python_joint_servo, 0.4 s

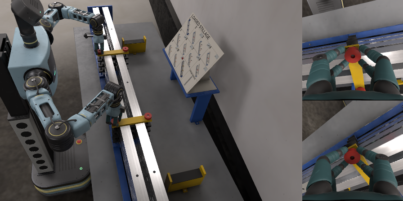R joints 93 77 -93 124 90 -89 -13, 390 -295 261, 0 0 -100, 50 87 0, 19, tips 19 -18 130, 19 17 130, -19 16 131, -19 -17 131. L joints 56 78 -54 126 86 -96 -55, 383 304 260, 0 0 -100, 17 98 0, 31, tips 22 22 131, 19 -25 131, -19 -16 130, -19 23 131. Torso joints 735. Base. Camera 300 -1061 1265, 23 64 -74, 96 -25 8
right.servo_j([1.624, 1.350, -1.629, 2.171, 1.572, -1.558, -0.226])
right.gripper.move(0.019)
right.move_thumb(0.019, -0.018, 0.130)
right.move_index(0.019, 0.017, 0.130)
right.move_middle(-0.019, 0.016, 0.131)
right.move_ring(-0.019, -0.017, 0.131)
left.servo_j([0.978, 1.360, -0.943, 2.191, 1.502, -1.673, -0.955])
left.gripper.move(0.031)
left.move_thumb(0.022, 0.022, 0.131)
left.move_index(0.019, -0.025, 0.131)
left.move_middle(-0.019, -0.016, 0.130)
left.move_ring(-0.019, 0.023, 0.131)
torso.move(0.735)
base.move(0.000, 0.000, 0.000)

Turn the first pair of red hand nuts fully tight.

right.servo_j([1.623, 1.346, -1.630, 2.166, 1.574, -1.558, -0.222])
right.gripper.move(0.066)
right.move_thumb(0.019, -0.042, 0.131)
right.move_index(0.019, 0.042, 0.131)
right.move_middle(-0.019, 0.045, 0.130)
right.move_ring(-0.019, -0.044, 0.130)
left.servo_j([0.980, 1.357, -0.944, 2.187, 1.504, -1.677, -0.979])
left.gripper.move(0.067)
left.move_thumb(0.018, 0.042, 0.131)
left.move_index(0.019, -0.041, 0.131)
left.move_middle(-0.019, -0.042, 0.131)
left.move_ring(-0.019, 0.041, 0.131)
